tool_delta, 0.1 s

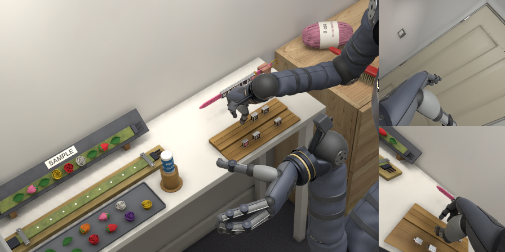R 24 1396 1337, 0 100 1, -60 -1 80, 8, tips 15 30 124, 16 64 126, 6 44 72, -10 40 63, -21 39 59. L -21 876 665, -100 -8 3, 3 -6 100, 96, tips 15 12 123, 21 -106 124, 4 -106 125, -13 -107 122, -28 -104 102. Base. Camera 1486, -7 73 68, 100 9 0

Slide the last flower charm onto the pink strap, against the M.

R509468520500500500499t500500500i501500500m500500502r500500501l500500500 L500500500 B500500500
